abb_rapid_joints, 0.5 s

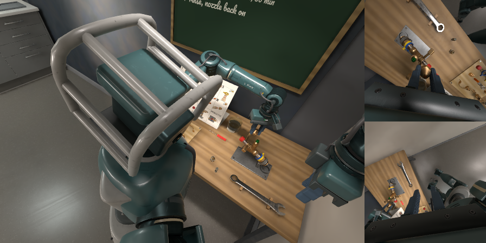R joints 142 37 -99 95 -46 109 -65, 358 -160 505, 1 0 -100, -80 -60 0, 28. L joints 112 36 -112 87 -72 83 121, 514 196 248, 0 0 -100, -96 27 0, 23. Torso joints 425. Base. Camera 53 -253 850, 15 66 -73, 99 -15 7
T_ROB_R: MoveAbsJ [142.0,36.9,-98.9,94.6,-46.5,108.6,-64.8], vmax, fine, tool0;
T_ROB_R: g_MoveTo 27.8;
T_ROB_L: MoveAbsJ [111.7,36.3,-112.2,87.0,-71.9,82.5,120.6], vmax, fine, tool0;
T_ROB_L: g_MoveTo 23.2;
Set_torso [425.5];
Set_base [0.0,0.0,0.0];

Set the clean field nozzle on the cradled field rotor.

T_ROB_L: MoveAbsJ [110.0,33.9,-112.0,82.3,-71.9,82.4,118.6], vmax, fine, tool0;
T_ROB_L: g_MoveTo 0.3;
Set_base [0.1,0.0,0.0];
